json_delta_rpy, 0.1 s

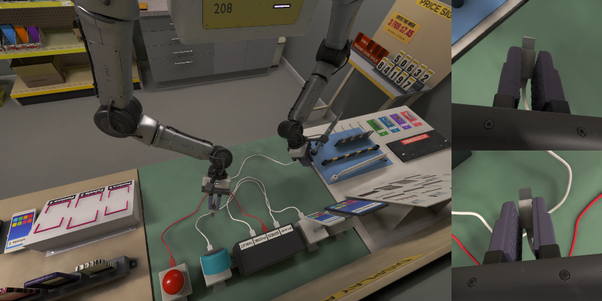R 251 -108 87, 66 -28 -70, -39 -92 0, 14. L 176 324 87, 51 48 -71, 68 -73 0, 14. Base. Camera 502 -205 788, -54 24 -81, 30 95 8

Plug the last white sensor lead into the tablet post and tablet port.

{"right": {"position": {"x": 13.7, "y": 10.3, "z": -0.7}, "rotation": {"roll": 0.0, "pitch": 0.0, "yaw": 4.2}, "grip": 0.00}, "left": {"position": {"x": 14.7, "y": 0.8, "z": 0.0}, "rotation": {"roll": 0.0, "pitch": 0.0, "yaw": -4.2}, "grip": 0.00}}
